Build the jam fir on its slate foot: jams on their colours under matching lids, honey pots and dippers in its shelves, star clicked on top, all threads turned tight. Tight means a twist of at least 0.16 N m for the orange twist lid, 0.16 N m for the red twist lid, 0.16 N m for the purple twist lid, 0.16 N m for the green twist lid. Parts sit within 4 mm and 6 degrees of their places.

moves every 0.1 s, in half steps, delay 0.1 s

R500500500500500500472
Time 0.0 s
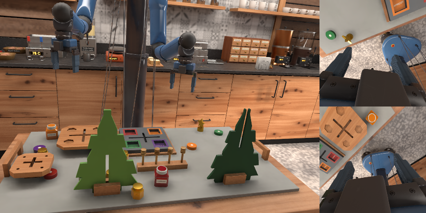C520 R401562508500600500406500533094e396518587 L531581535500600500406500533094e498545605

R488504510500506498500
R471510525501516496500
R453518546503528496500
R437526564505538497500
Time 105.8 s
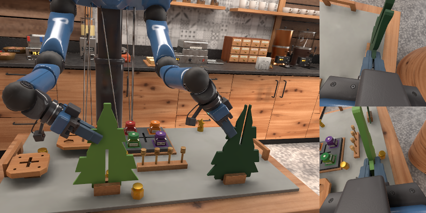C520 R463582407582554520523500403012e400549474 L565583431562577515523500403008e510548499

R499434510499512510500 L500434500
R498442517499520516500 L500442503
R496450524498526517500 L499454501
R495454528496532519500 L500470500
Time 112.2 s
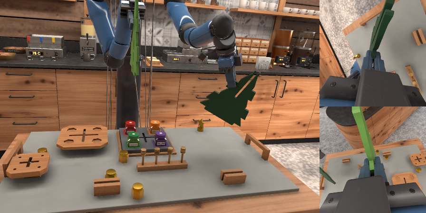C520 R476510484520554418403500476012e445553555 L568558474530591527448540424008e533512536

L417532506524574564500
L414528509517574566500
L411528512512572569500
L411524512505570571500
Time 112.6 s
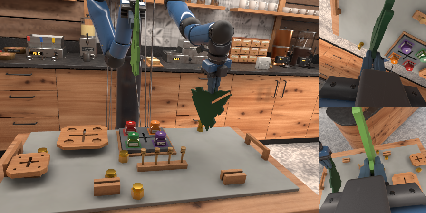C520 R477510485520554418403500476012e445553555 L549565475500594534404510473008e533507534

L411522512492570572500
L413522511482566574500
L414526507471564572500
L417526501458560568500
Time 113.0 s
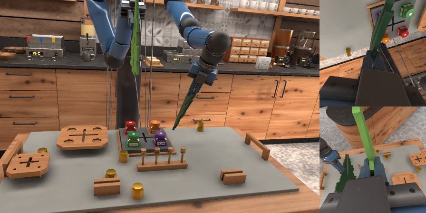C520 R476510485520554418403500476012e445553555 L532570477472589535409463519008e533510535

L424524502451552558500
L432520507449544548500
L438514519447538538500
L443508528446534531500
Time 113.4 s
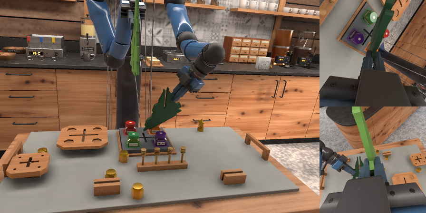C520 R477510484520554418403500476012e445553555 L514575478443580520452449571008e530532547

L450510538448530523500
L457516539454524517500
L472526529471516511500
L490534513
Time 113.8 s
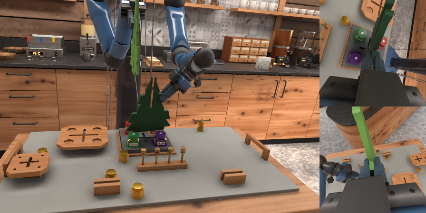C520 R477510485520554418403500476012e445553555 L504578485435575505474472592008e527546559

L499526501
hold
hold
L500498503499500501500
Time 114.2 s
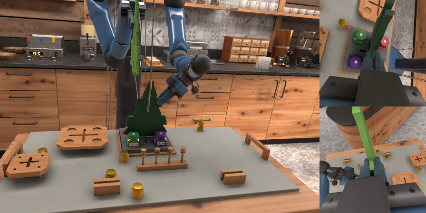C520 R477510484520554418403500476012e445553555 L503583486433574503477475594008e527549562

L500498503
hold
hold
R512500514 L500504497501500501500
